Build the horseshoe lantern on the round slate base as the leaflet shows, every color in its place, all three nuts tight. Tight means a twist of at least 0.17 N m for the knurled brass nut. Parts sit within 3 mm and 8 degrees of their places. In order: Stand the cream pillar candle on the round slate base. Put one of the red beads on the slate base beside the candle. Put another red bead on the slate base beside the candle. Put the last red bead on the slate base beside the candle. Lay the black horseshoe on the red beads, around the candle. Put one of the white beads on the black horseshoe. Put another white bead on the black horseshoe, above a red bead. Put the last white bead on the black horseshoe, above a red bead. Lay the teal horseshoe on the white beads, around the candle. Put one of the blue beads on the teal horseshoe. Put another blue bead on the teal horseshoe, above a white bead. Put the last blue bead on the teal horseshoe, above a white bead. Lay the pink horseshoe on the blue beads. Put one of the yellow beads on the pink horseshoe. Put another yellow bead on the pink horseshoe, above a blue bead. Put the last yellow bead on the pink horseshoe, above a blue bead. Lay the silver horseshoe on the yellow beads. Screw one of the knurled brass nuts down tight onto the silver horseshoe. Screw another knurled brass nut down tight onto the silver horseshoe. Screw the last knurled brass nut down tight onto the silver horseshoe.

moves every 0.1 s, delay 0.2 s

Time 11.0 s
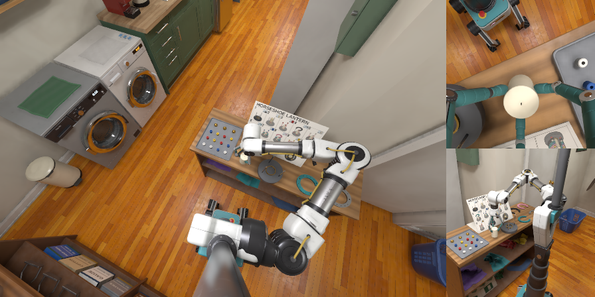C565 R529730338500600500479500598045t500472698i526515699m474515699e608635298

R528436487
R540444481e531479456
R549453477e535485449
R556465474e538495444
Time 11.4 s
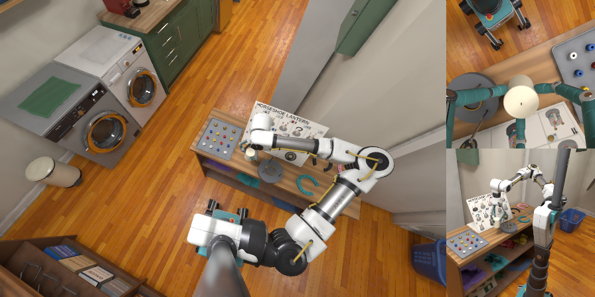C565 R538709335500600501479499598045t500472698i526515699m474515699e615626287

R558475473e538504442
R556486474t500519495i472485490m528486490e534511445
R551494477
R538502482
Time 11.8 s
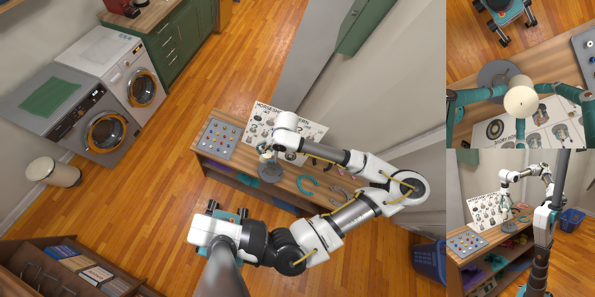C565 R557699326500600501479499598045t500472698i526515699m474515699e628626267

R525506488
R512506494
hold
hold
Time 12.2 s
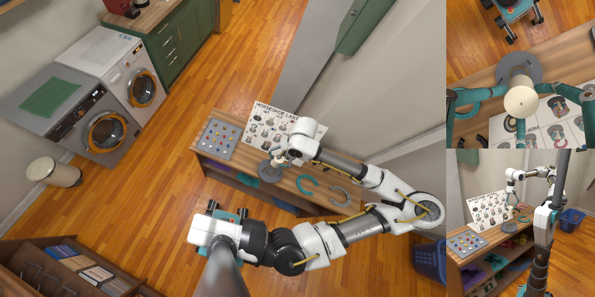C565 R568700322500600500479500598045t500472698i526515699m474515699e633630258

hold
hold
hold
R498513499
R498529499
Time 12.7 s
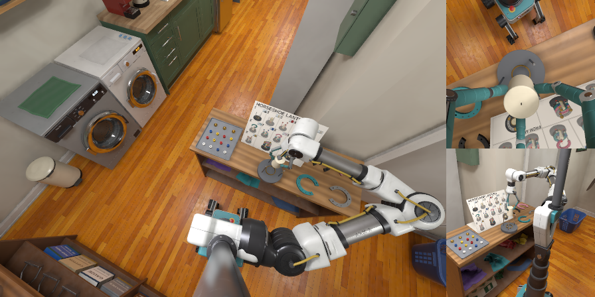C565 R569701322500600500479500598045t500472698i526515699m474515699e633630258

R499551499e506523500
R500563500500499500500e506526501
R499562499
R498552499501499500500
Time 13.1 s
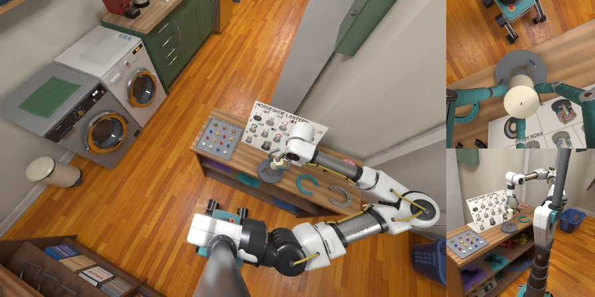C565 R569713322500600500479500598045t500472698i526515699m474515699e634636259

R498535499t500518495i471486490
R499520499
R499508499
hold
